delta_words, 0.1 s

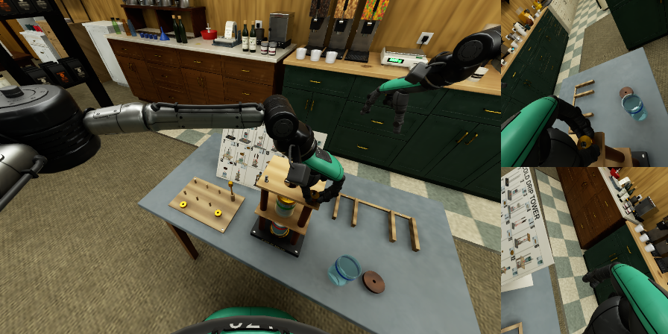R 370 270 455, 12 99 3, -32 1 95, 95, tips 15 -9 124, 24 102 126, 6 102 126, -10 40 66, -21 39 60. L 149 345 243, 0 100 0, -100 0 0, 13, tips 21 -33 124, 24 -58 123, 7 -64 125, -11 -43 56, -22 -42 51. Base. Head 0 43. Camera 1390, 0 72 70, 100 0 0

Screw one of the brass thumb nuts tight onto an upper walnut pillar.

R down 1 away 1 tipaway 0 open 1t500500500i500500499m500500500r500501499l500500500 L left 1 up 1 away 6 cw 3 close 12t487474488i499505498m498514494r500500500l501501501 B500500500 E499499
